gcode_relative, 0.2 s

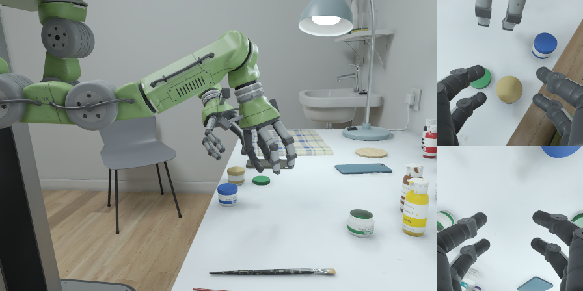R 693 -52 88, 31 -9 -95, -52 82 -25, 52, tips 18 -34 146, 18 34 146, -18 34 147, -18 -34 146. L 588 60 90, 39 -59 -71, -83 -56 1, 58, tips 18 37 146, 18 -37 147, -18 -37 147, -18 37 146. Camera 692 -710 309, -17 95 -26, 98 17 -5

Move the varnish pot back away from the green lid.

T1 G91 G1 X20.8 Y-22.5 Z0.4 A-8.3 B-0.8 C17.9 S51.9
T2 G91 G1 X-0.1 Y-0.9 Z0.5 A0.0 B0.0 C0.0 S58.7
